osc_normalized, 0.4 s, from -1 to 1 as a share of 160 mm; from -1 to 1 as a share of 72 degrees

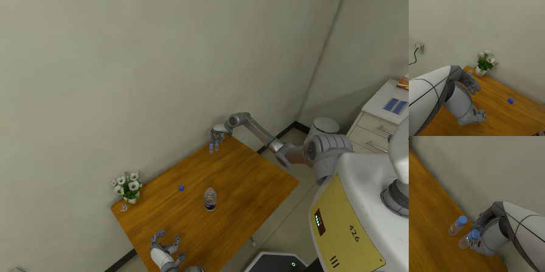R 425 -729 84, 0 0 -100, 91 -42 0, 15, tips 16 33 134, 26 66 136, 7 62 135, -11 46 60. L 620 -103 123, -19 -83 -52, -98 22 0, 46, tips 14 -20 134, 25 -81 135, 7 -82 135, -11 -44 71. Camera 456 247 1017, 4 -74 -67, -100 -5 0

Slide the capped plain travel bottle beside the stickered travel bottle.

[0.009, 0.008, -0.027, 0.000, 0.000, 0.000, 0.99, 0.000, 0.003, -0.006, 0.000, 0.000, 0.000, 0.000, 0.000, 0.000, 0.000, 0.000, 0.000, 0.000, 0.000, 0.000, 0.000, 0.000, 0.000, 0.11, 0.000, 0.000, 0.000, 0.000, 0.000, 0.000, 0.000, 0.000, 0.000, 0.000, 0.000, 0.000]
